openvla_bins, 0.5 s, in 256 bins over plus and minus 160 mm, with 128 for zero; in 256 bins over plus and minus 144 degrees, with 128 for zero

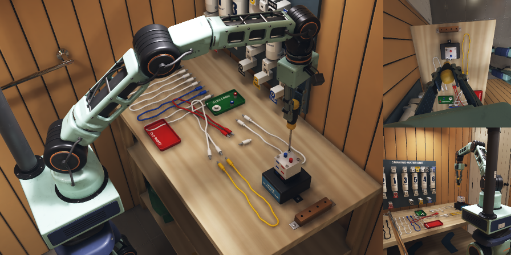R 283 -48 1261, 8 70 71, -74 52 -42, 28. Base. Camera 2037, -9 -71 -70

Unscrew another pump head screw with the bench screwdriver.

128 128 128 125 105 105 0 128 128 128
